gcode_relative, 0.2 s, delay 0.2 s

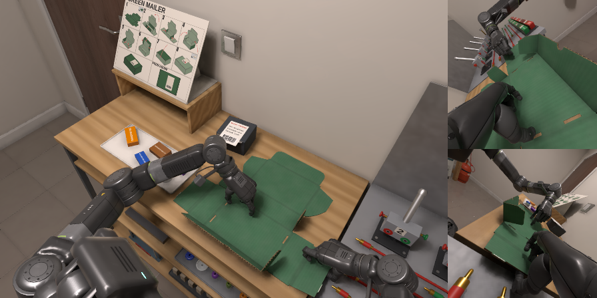R 580 -223 832, 0 28 -96, -2 96 28, 25, tips 16 19 106, 16 75 108, 6 43 74, -10 41 66, -22 39 60. L 599 59 837, 1 0 -100, -8 100 0, 43, tips 16 -8 124, 14 -88 125, 6 -44 73, -10 -41 65, -21 -39 59. Base. Camera 142 -248 1686, 53 44 -73, 63 -77 0

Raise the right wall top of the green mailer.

T1 G91 G1 X-6.0 Y11.4 Z27.2 A6.2 B0.0 C0.0 S25.1
T2 G91 G1 X0.0 Y0.0 Z0.0 A0.0 B0.0 C0.0 S47.9
